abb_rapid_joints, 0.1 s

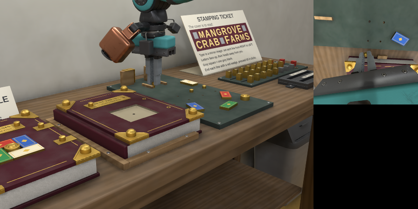R joints -5 11 94 -1 75 -100, 758 63 64, 0 -1 -100, -97 -26 0, 10. Base. Camera 78 704 315, 68 -65 -32, -69 -72 -1
MoveAbsJ [-5.4,10.7,93.7,-0.5,75.4,-99.6], vmax, fine, tool0;
g_MoveTo 9.8;
Set_base [0.0,0.0,0.0];

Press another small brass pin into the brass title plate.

MoveAbsJ [-10.8,11.9,90.6,-0.2,77.2,-94.3], vmax, fine, tool0;
g_MoveTo 0.0;
Set_base [-0.2,0.0,0.0];
